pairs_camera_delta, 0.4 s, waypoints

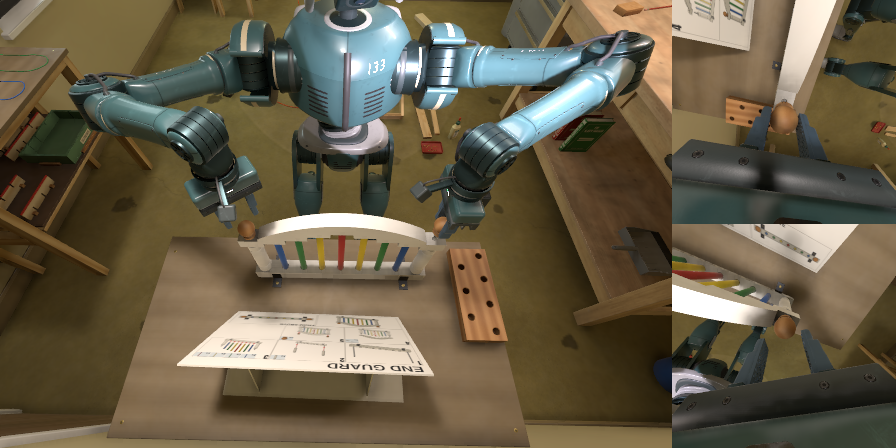R -190 -18 594, -1 50 87, -83 48 -28, 46. L 219 1 611, 0 51 86, 2 -86 51, 34. Base. Camera 807, 1 -50 -87

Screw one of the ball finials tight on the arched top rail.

R: position x=+0 y=+0 z=+0 rotation rx=+0.0 ry=+0.1 rz=+0.0 | L: position x=-1 y=+3 z=+5 rotation rx=+0.2 ry=+0.4 rz=+0.7 grip=-34 | base forward=+0 left=+0 turn_left=+0.0
